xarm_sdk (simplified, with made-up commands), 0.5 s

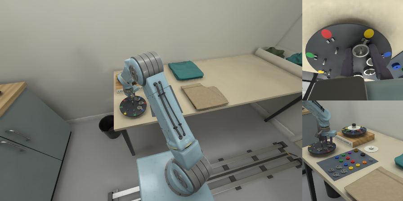R 584 196 51, 1 -1 -100, 58 -82 1, 30. Camera 17 167 638, 65 -15 -74, -23 -97 0
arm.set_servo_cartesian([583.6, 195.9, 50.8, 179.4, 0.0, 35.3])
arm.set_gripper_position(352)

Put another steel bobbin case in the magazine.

arm.set_servo_cartesian([583.7, 196.0, 50.8, 179.3, -0.1, 35.3])
arm.set_gripper_position(529)
